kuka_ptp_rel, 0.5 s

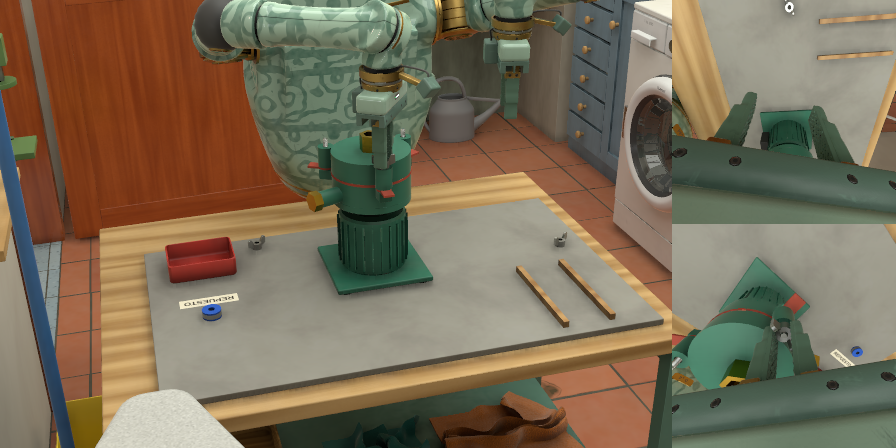R joints 120 11 -102 67 -105 111 -36, 569 -57 257, -1 0 -100, 81 -58 -1, 16. L joints 124 39 -96 97 151 -119 -8, 495 189 292, 0 0 -100, 96 -30 0, 58. Torso joints 273. Base. Camera 1910 -436 836, -87 19 -45, 24 97 -4

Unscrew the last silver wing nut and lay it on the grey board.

R: PTP_REL {A1 1.89, A2 -0.64, A3 -3.50, A4 -0.40, A5 4.45, A6 -2.42, A7 -63.87}
R: GRIP(0.0)
L: PTP_REL {A1 0.59, A2 -2.75, A3 0.84, A4 -0.52, A5 1.34, A6 -0.45, A7 -1.15}
